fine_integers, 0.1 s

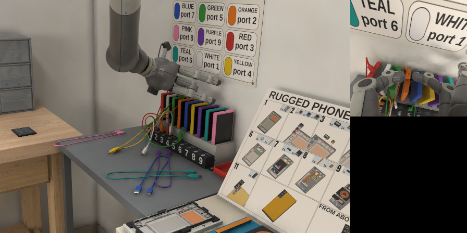R 804 -149 190, 85 -25 -47, -22 -97 12, 16, tips 0 -21 158, 30 120 160, 0 18 160, -30 125 156. Base. Camera -262 -810 473, 80 53 -29, 56 -83 4
80353,-14944,18961,25168,-1884,14843,1552,0,-2053,15771,3034,12042,16049,0,1829,16023,-3034,12525,15592,0,0,0

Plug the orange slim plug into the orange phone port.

80613,-15061,19201,25420,-2626,14083,1595,0,-2078,15765,3034,12375,15759,0,1885,16016,-3034,12425,15692,0,-1,2
